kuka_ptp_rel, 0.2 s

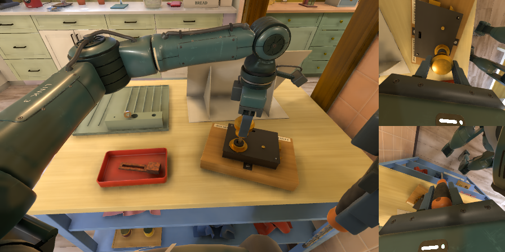R joints 130 42 -91 132 -51 90 33, 255 -121 265, -1 -1 -100, -83 55 0, 33. L joints 93 14 -84 82 92 -97 -19, 485 12 158, 1 0 -100, -100 -5 -1, 49. Torso joints 373. Base. Head 19 42. Camera 108 28 468, 70 25 -67, 33 -94 0

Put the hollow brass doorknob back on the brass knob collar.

R: GRIP(0.0)
L: PTP_REL {A1 -0.42, A2 0.16, A3 -0.19, A4 0.26, A5 -0.34, A6 0.36, A7 0.05}
L: GRIP(39.2)
